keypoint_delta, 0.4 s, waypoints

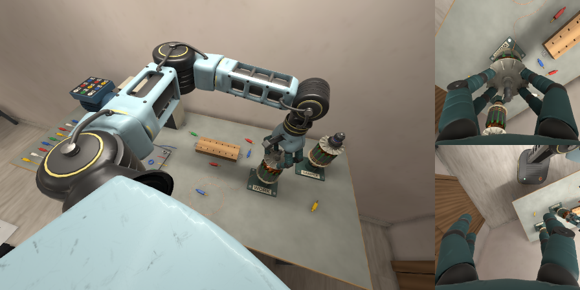R 435 55 -170, 0 100 0, -74 0 67, 112, tips 19 -66 131, 19 66 131, -19 66 131, -19 -66 131. L 192 435 271, 0 100 0, -47 0 88, 39, tips 19 28 131, 19 -27 130, -19 -28 130, -19 29 131. Base. Head 42 54. Camera 645, 0 81 59, 100 0 0

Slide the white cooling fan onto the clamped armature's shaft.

R500500500 L500512500508500486494500513t500492498i499512497m499514497r499485496 B500500500 E499500
